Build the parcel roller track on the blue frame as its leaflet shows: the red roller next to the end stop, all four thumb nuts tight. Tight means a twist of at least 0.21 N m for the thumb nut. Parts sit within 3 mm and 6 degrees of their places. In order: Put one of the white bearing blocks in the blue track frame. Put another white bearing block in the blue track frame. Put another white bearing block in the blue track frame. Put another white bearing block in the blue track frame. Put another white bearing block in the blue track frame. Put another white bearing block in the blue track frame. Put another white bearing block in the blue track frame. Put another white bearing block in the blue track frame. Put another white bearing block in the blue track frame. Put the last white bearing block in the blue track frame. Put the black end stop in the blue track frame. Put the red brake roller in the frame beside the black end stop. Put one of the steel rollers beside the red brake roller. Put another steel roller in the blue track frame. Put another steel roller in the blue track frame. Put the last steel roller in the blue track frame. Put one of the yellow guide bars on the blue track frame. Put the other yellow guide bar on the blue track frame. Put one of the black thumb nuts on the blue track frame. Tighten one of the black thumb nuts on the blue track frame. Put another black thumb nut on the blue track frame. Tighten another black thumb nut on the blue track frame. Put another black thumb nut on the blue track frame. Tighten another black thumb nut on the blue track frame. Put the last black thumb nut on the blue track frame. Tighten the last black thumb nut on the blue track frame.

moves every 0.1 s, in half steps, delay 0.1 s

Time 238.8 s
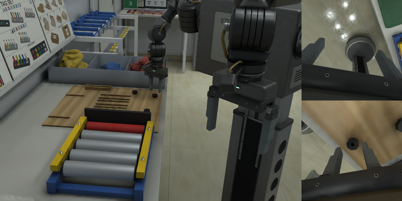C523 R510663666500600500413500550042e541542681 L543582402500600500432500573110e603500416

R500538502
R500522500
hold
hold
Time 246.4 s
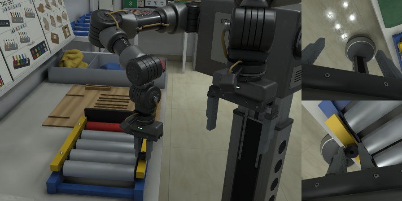C523 R497649488500600500416500554027e463555531 L543582402500600500432500573110e603500416

R500506500498612500500e500496500
R500506500500612500500
R500506500500612500500
R500506500500614500500e500502500
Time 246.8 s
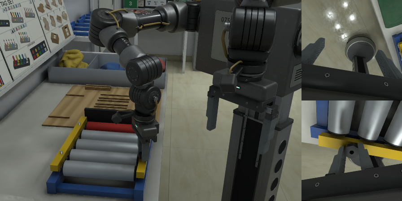C523 R497649488500600500475500597027e463554531 L543582402500600500432500573110e603500416

R500506500500614500500
R500506500500614500500e500502500
R500504500500612500500e500500500
R500504500500612500500e502494498
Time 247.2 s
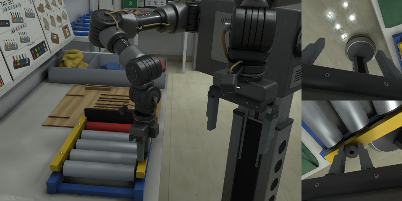C523 R497649488500600500549500587027e463555531 L543582402500600500432500573110e603500416

R500504500500612500500
R502504500500614500500e500506500
R500504500500612500500e500500500
R502504500500612500500
